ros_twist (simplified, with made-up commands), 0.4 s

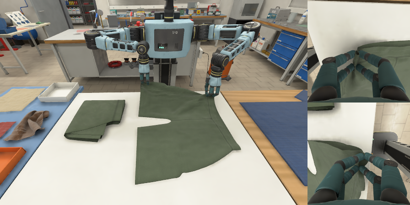R 314 -163 106, 5 0 -100, -100 0 -5, 0, tips 18 6 127, 19 18 129, -19 8 132, -19 -7 132. L 413 244 66, 4 0 -100, 100 0 4, 1, tips 18 5 127, 19 -12 128, -19 -16 129, -19 0 127. Base. Camera 1107 -108 571, -78 0 -62, 1 100 -1

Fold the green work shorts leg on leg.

right_twist: {linear: {x: 0.016, y: 0.001, z: 0.079}, angular: {x: -0.01, y: 0.03, z: 0.00}}
right_gripper: {position: 0.000}
right_thumb: {thumb_x: 0.000, thumb_y: 0.000, thumb_z: 0.000}
right_index: {index_x: 0.000, index_y: 0.000, index_z: 0.000}
right_middle: {middle_x: 0.000, middle_y: 0.000, middle_z: 0.000}
right_ring: {ring_x: 0.000, ring_y: 0.000, ring_z: 0.000}
left_twist: {linear: {x: 0.001, y: -0.002, z: 0.045}, angular: {x: 0.01, y: 0.05, z: 0.01}}
left_gripper: {position: 0.000}
left_thumb: {thumb_x: 0.000, thumb_y: 0.000, thumb_z: 0.000}
left_index: {index_x: 0.000, index_y: 0.000, index_z: 0.000}
left_middle: {middle_x: 0.000, middle_y: 0.000, middle_z: 0.000}
left_ring: {ring_x: 0.000, ring_y: 0.000, ring_z: 0.000}
cmd_vel: {linear: {x: 0.000, y: 0.000}, angular: {z: 0.000}}
